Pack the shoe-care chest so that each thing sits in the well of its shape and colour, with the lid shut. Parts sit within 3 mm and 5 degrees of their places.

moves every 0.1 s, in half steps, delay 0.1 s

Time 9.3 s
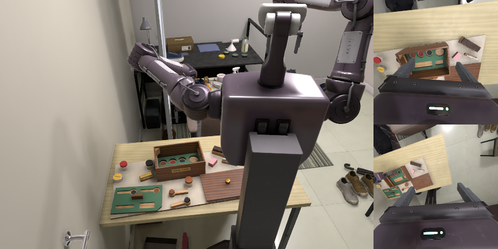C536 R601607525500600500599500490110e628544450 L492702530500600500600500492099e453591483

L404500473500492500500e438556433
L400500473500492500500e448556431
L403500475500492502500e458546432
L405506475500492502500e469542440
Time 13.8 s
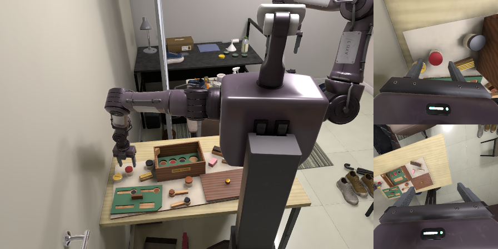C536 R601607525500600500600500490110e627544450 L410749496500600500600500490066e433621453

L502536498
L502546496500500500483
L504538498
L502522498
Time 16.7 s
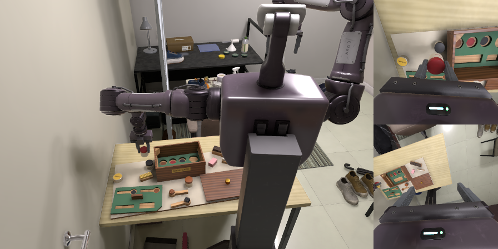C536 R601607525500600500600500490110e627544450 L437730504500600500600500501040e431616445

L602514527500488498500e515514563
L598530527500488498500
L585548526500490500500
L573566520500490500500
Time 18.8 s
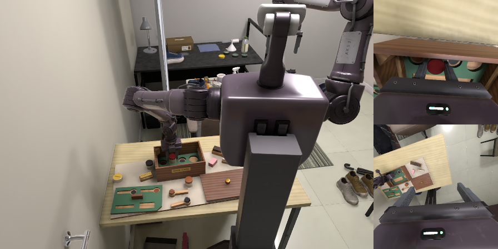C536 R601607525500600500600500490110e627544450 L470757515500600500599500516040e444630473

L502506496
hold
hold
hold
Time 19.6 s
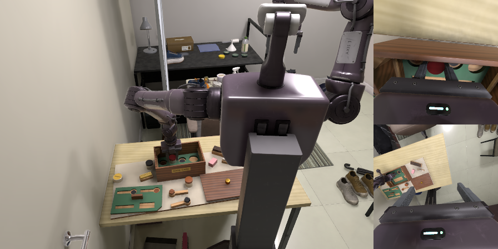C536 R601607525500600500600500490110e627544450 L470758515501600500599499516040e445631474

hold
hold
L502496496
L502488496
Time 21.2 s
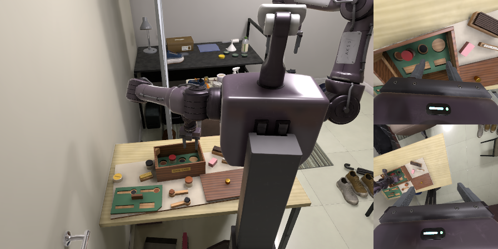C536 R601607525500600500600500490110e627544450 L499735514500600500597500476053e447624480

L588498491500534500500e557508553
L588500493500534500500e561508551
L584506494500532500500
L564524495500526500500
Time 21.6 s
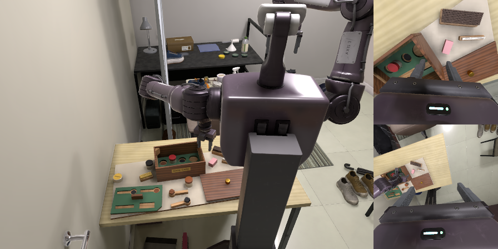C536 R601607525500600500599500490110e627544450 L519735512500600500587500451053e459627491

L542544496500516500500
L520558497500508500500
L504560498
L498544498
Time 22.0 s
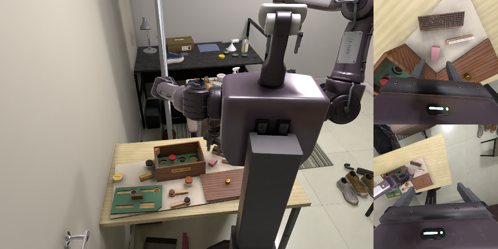C536 R601607525500600500600500490110e627544450 L529744512499600499580500440053e470633496

L500522498
L500508498
hold
hold
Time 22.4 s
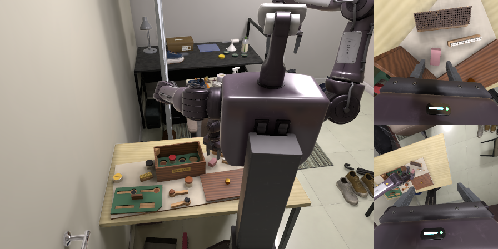C536 R601607525500600500600500490110e627544450 L529751512500600500580500439053e472637495

hold
hold
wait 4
L500506500
L500518500502500498500
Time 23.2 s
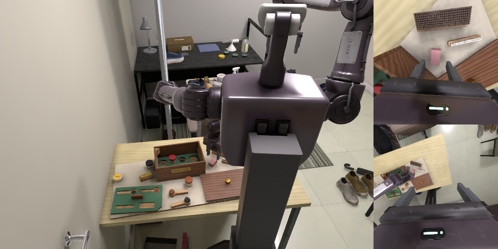C536 R601607525500600500600500490110e627544450 L529751512500600500580500439053e471637495

L500534498
L500546498500500500484e522522503
L502538498e524518505
L500522498
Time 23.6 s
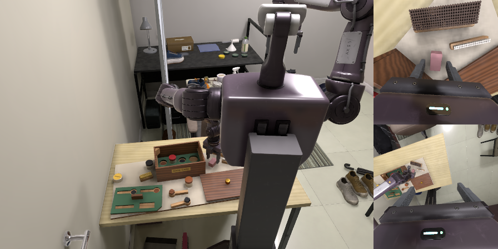C536 R601607525500600500600500490110e627544450 L528760512500600500579500439053e474640495

L500510498
hold
hold
L500498498502500500463
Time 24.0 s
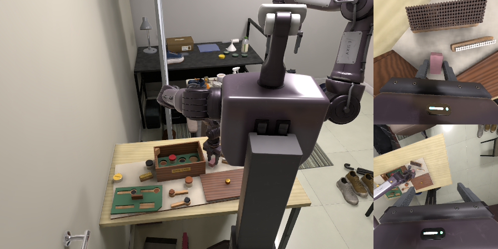C536 R601607525500600500600500490110e627544450 L528762512500600500580500439037e475642495

hold
hold
hold
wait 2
L500488498
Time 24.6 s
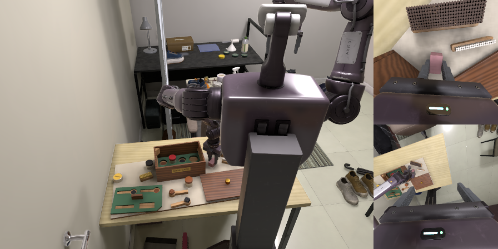C536 R601607525500600500600500490110e627544450 L528762512500600501580500439029e475642495

L500476498
L502452498
L502428498
L500414498e478456505
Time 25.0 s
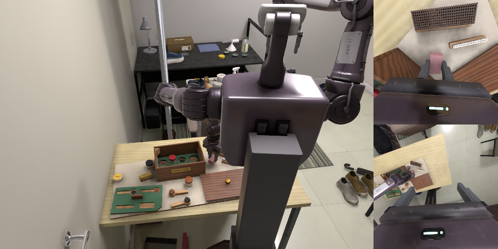C536 R601607525500600500600500490110e627544450 L528754512501600501580500439029e472639495

L498414496498502500500e480452505
L486418493498512502500
L471428485500524502500
L449454477500540500500
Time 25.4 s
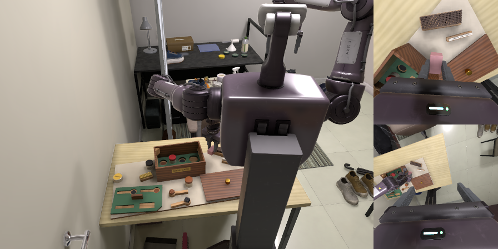C536 R601607525500600500600500490110e627544450 L526736511500600501575500434029e466629495

L428480468500554500500
L420492464500560500500
L420500464500562500500
L432512470500554500500e462482460
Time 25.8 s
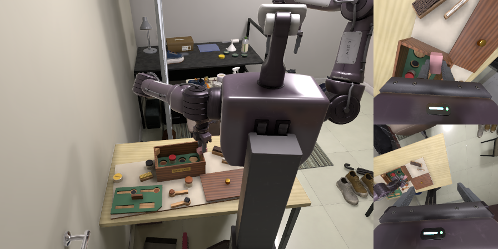C536 R601607525500600500600500490110e627544450 L510731505500600500543500409029e452622486

L449526477500542502500e479494475
L471550487500526502500e498514496
L490572493500512502500e513536509
L498576498e518550509
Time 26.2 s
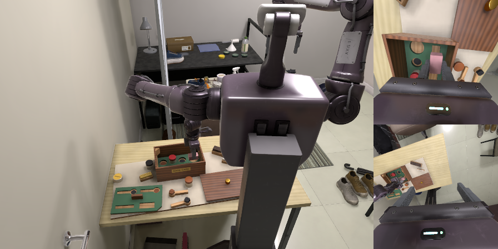C536 R601607524500600500600500490110e627544450 L500740500500600500517500401029e447621479

L500570498
L502548496
L502524496
L502508498
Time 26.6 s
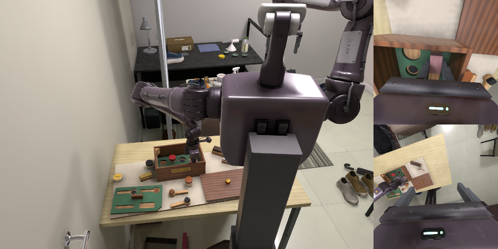C536 R601607525500600500599500490110e627544450 L500754501500600500516500401029e450630481

L502500498
hold
hold
L502500500
L502502500500500498500
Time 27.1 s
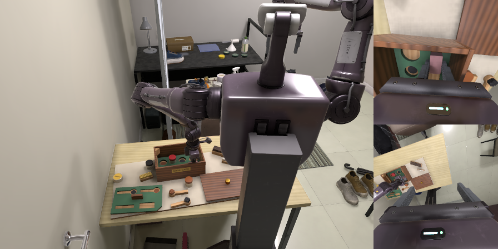C536 R601607525500600500600500490110e627544450 L500754500500600500516500401029e451631482

L504508498
L502516496
L502520496
L502518498
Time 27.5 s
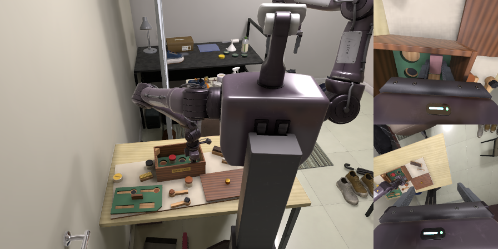C536 R601607525500600500600500490110e627544450 L500757501501600500516500401029e452632482

L502510500
L502504498
hold
hold
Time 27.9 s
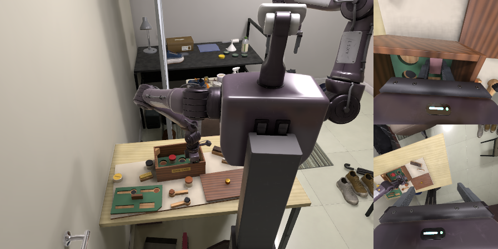C536 R601607525500600500600500490110e627544450 L500760501501600500516500401029e453634482

hold
hold
L500498498500500500512
hold
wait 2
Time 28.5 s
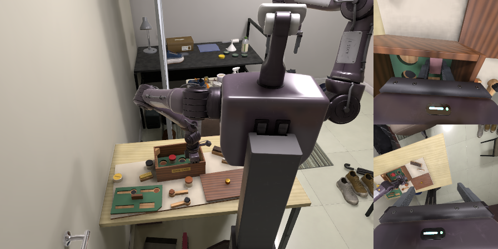C536 R601607525500600500600500490110e627544450 L500760501501600500516500401029e453634482

hold
hold
L502494498
L502486498
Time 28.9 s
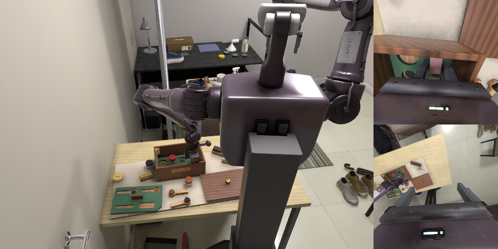C536 R601607525500600500600500490110e627544450 L500760501501600500516500401041e453634482

L502468498
L502442498
L504424502500502500500e482458495
L508418504500504502500e484458497
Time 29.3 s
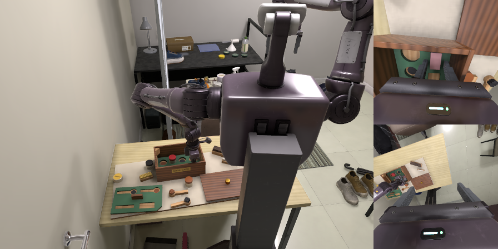C536 R601607525500600500600500490110e627544450 L500753500501600500516500401041e450630480

L527426515500510502523
L550444531500518500500
L570464544498526500500
L581484554500532502500
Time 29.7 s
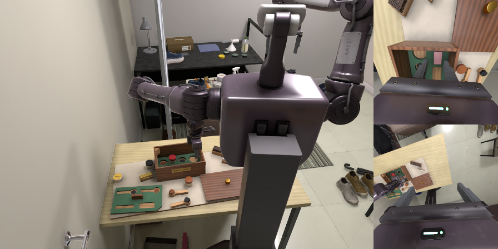C536 R601607524500600500600500490110e627544450 L506737504501600500508500400041e450624482

L585498556500534502500
L587502556500534500500e585502560
L583514552500534500500
L579530550502532500500
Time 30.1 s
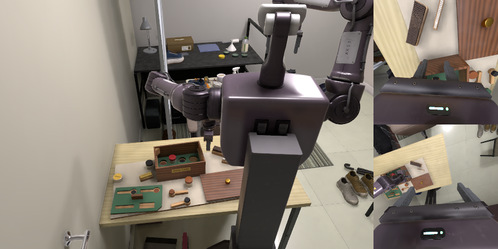C536 R601607525500600500600500490110e627544450 L524736517500600500482500402051e466625496

L573548546502528500500
L566558543500526500500
L552552533500520500500
L529532519502512498500
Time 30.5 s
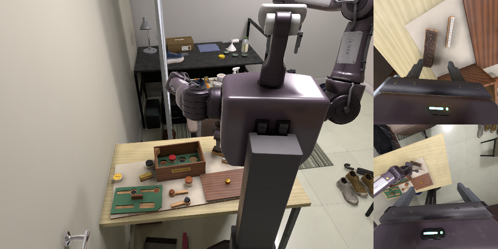C536 R601607525500600500600500490110e627544450 L541746528500600500460499408064e487631503

L512514507502506498500
hold
hold
hold
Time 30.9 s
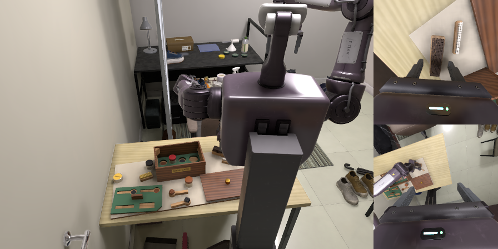C536 R601607525500600500600500490110e627544450 L545750531500600500455500411064e493634503

hold
L500508498
L498520496
L498536496
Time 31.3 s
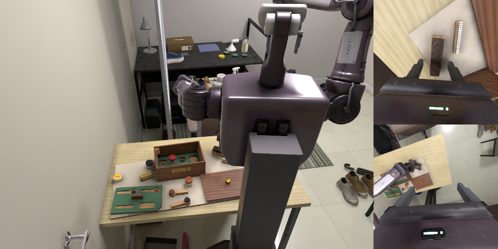C536 R601607525500600500600500490110e627544450 L545751531500600500455500411064e493635503

L498548498500500502483
L500542496
L500524498
L500508500
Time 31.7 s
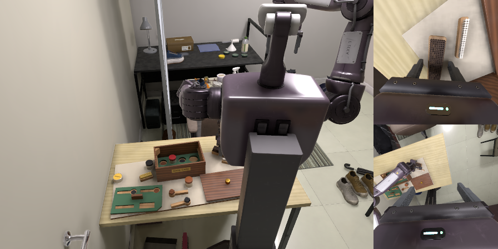C536 R601607525500600500600500490110e627544450 L545761531499600500455499411064e498641502

hold
hold
L500498496502500500460
L500498498502500500460
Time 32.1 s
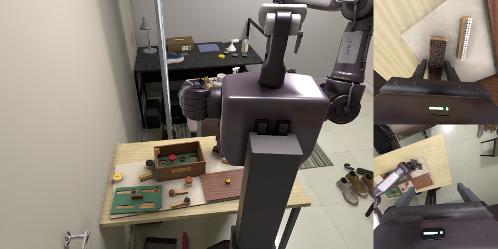C536 R601607525500600500600500490110e627544450 L545762531499600500455500411047e498642501

L500498498500500500490
L500498498500500500490
L500498498500500500490
hold
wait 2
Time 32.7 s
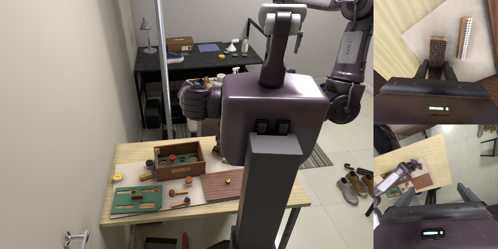C536 R601607525500600500600500490110e627544450 L545762531500600500455500411039e498642501

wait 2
L500490496
L500478496e498484506
L498456498e489470511
L496434498500498500500e475460511
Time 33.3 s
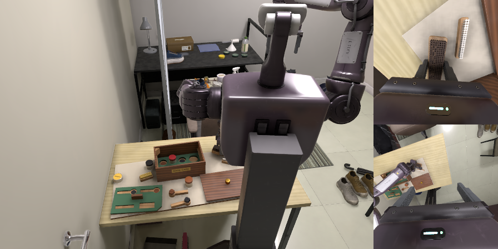C536 R601607525500600500600500490110e627544450 L545759530500600500455500411039e497640502

L483422491500496500500e458454508
L467418482500492500500e442454501
L448424473498488500500e427452492
L436432467498484500500
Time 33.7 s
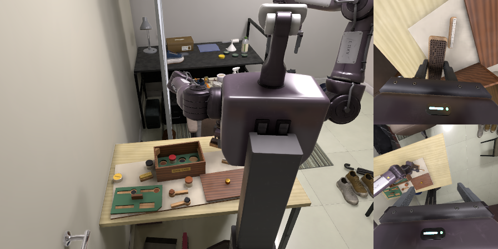C536 R601607525500600500600500490110e627544450 L540742528500600501459501409039e487630503

L428442462500482500500
L422452460500480500500
L416470458498480500500
L412488457498480500500
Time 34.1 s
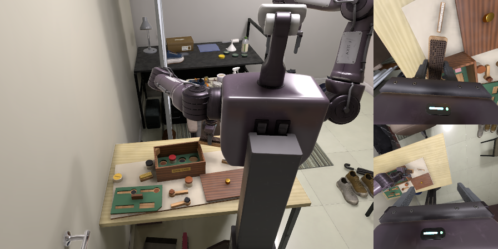C536 R601607525500600500600500490110e627544450 L523730520500600501473501404039e467621497

L413498454500478500500e427488444
L411500455500478500500e435490439
L413506454500478500500e439492435
L416516456500478500500
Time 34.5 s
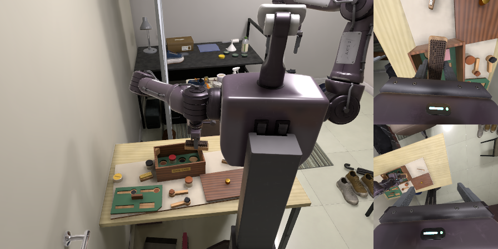C536 R601607525500600500600500490110e627544450 L503730511500600500489500401039e450619484

L422534458500480502500
L426550460500482502500
L430558466500484500500
L434562467500484500500e482520463
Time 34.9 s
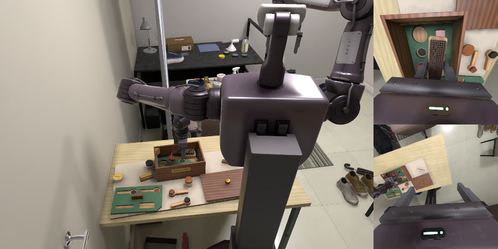C536 R601607525500600500600500490110e627544450 L485739502500600500505500400039e440620470

L440562469500484500500
L450558473502486500500
L469540482
L487520491500498500500
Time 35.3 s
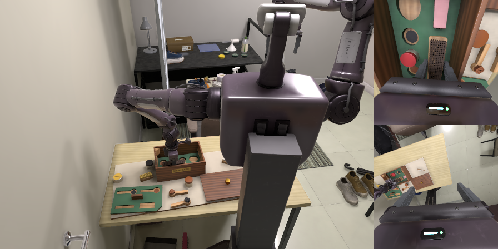C536 R601607525500600500600500490110e627544450 L472753496500600500515500401039e437624464

L500506498
hold
hold
hold
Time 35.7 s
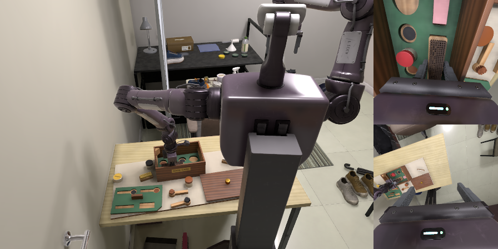C536 R601607525500600500600500490110e627544450 L472754496500600500516500401039e438625464

L502500498
L502502498
L502510498
L502516498
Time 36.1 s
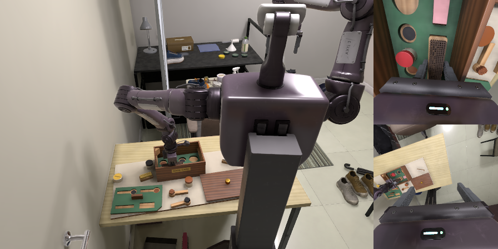C536 R601607525500600500600500490110e627544450 L471755496500600500516500401039e438625465

L502518498
L502516498
L502510496
L502504498e502512498
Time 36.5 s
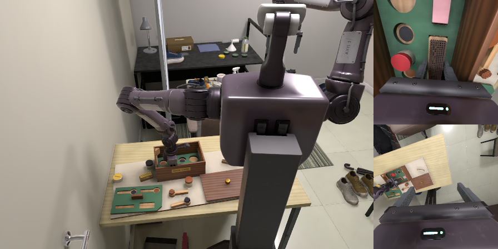C536 R601607525500600500600500490110e627544450 L472759496500600500516500401039e439627467

hold
L502500498502500500500
hold
hold
